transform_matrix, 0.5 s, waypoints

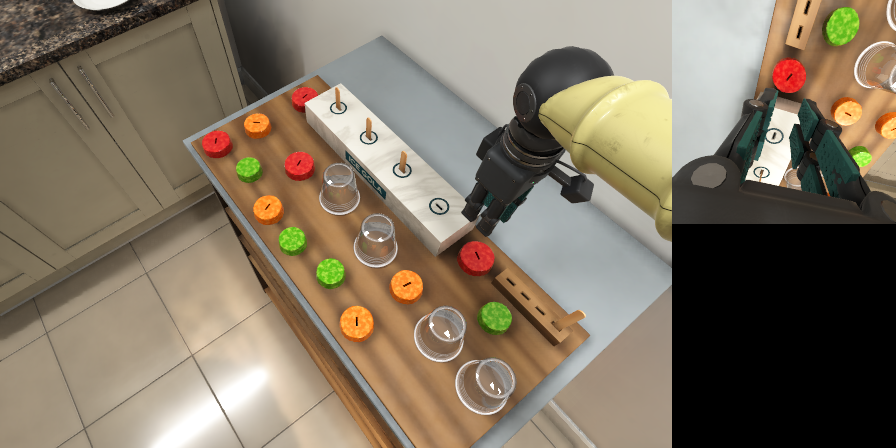R 739 -256 1028, 3 4 -100, -88 48 0, 26. Camera 360 -203 1566, 44 23 -87, 41 -91 -3
matrix: -0.479 -0.877 0.025 0.739 -0.877 0.480 0.038 -0.256 -0.045 -0.004 -0.999 1.028; gripper: 0.026

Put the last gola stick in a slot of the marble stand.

matrix: -0.485 -0.874 0.025 0.661 -0.873 0.485 0.053 -0.406 -0.059 0.004 -0.998 1.022
